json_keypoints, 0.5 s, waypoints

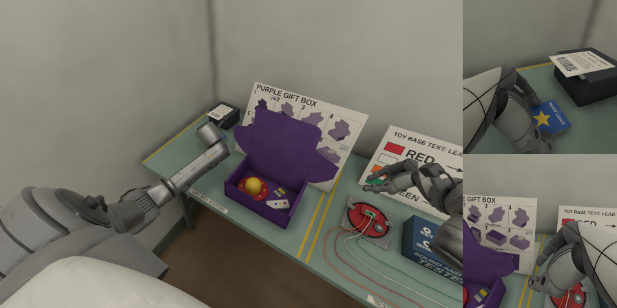R 573 -79 239, 6 57 -82, 99 -11 0, 10, tips 15 32 135, 16 69 135, 7 47 80, -10 44 71. L 697 505 21, 58 -11 -81, -14 -99 3, 31, tips 14 -17 128, 17 -81 128, 7 -47 76, -11 -43 68. Base. Head 33 46. Camera 123 45 659, 58 38 -72, 54 -84 0
{"right": {"points": [565.3, -147.8, 336.9, 557.6, -77.9, 238.5, 587.8, -81.1, 238.5], "thumb": [15.4, 31.6, 134.6], "index": [16.5, 69.4, 135.5], "middle": [6.7, 47.0, 80.3], "ring": [-10.4, 43.5, 71.2]}, "left": {"points": [627.9, 517.4, 118.1, 693.6, 479.6, 21.6, 700.9, 529.7, 20.2], "thumb": [13.6, -17.2, 128.3], "index": [16.6, -81.3, 127.8], "middle": [7.0, -46.8, 76.1], "ring": [-10.7, -43.4, 67.9]}, "base": [0.0, 0.0, 0.000], "head": [0.575, 0.796]}

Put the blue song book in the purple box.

{"right": {"points": [565.3, -147.9, 337.0, 557.4, -77.9, 238.6, 587.8, -81.2, 238.6], "thumb": [15.5, 31.4, 134.6], "index": [16.2, 70.0, 135.5], "middle": [6.5, 47.0, 79.4], "ring": [-10.4, 42.9, 71.0]}, "left": {"points": [627.8, 517.1, 155.7, 694.5, 486.8, 59.0, 699.6, 522.0, 58.1], "thumb": [13.7, -26.5, 126.1], "index": [17.4, -73.8, 124.4], "middle": [7.0, -46.9, 70.3], "ring": [-10.7, -44.5, 62.8]}}
